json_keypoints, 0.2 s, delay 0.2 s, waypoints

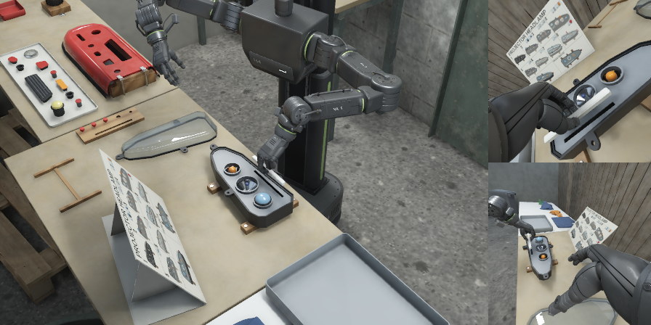R 504 -80 279, -28 47 -84, 87 50 0, 79, tips 13 -6 104, 20 85 106, 6 86 105, -9 34 55, -18 33 50. L 552 310 123, 0 1 -100, -96 26 0, 8, tips 13 -29 105, 20 -49 106, 5 -49 105, -9 -36 47, -18 -35 43. Base. Camera 1584 1088 1311, -57 -48 -67, -63 78 -3
{"right": {"points": [537.4, -136.6, 378.9, 461.2, -104.6, 278.8, 547.0, -55.1, 278.3], "thumb": [12.6, -6.5, 104.4], "index": [19.9, 85.0, 105.6], "middle": [5.5, 85.5, 105.0], "ring": [-8.6, 34.0, 55.4], "little": [-18.2, 32.9, 49.9]}, "left": {"points": [551.7, 308.7, 243.4, 538.2, 313.2, 123.5, 564.9, 305.9, 123.4], "thumb": [13.1, -28.7, 104.5], "index": [19.9, -48.7, 105.9], "middle": [5.2, -49.2, 105.1], "ring": [-8.6, -35.9, 47.1], "little": [-18.3, -35.3, 42.8]}, "base": [0.0, 0.0, 0.000]}

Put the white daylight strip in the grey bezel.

{"right": {"points": [537.7, -136.7, 378.7, 461.0, -104.8, 278.9, 547.1, -55.1, 278.1], "thumb": [12.7, -6.8, 104.9], "index": [19.9, 85.3, 106.1], "middle": [5.5, 85.8, 105.5], "ring": [-8.7, 34.0, 55.5], "little": [-18.0, 32.9, 50.0]}, "left": {"points": [554.4, 313.9, 223.4, 543.8, 316.4, 103.5, 563.0, 310.9, 103.4], "thumb": [13.8, -39.0, 101.0], "index": [19.3, -42.5, 103.7], "middle": [5.0, -44.6, 103.3], "ring": [-8.9, -35.3, 46.7], "little": [-17.8, -34.4, 42.6]}, "base": [-0.2, 0.0, 0.001]}
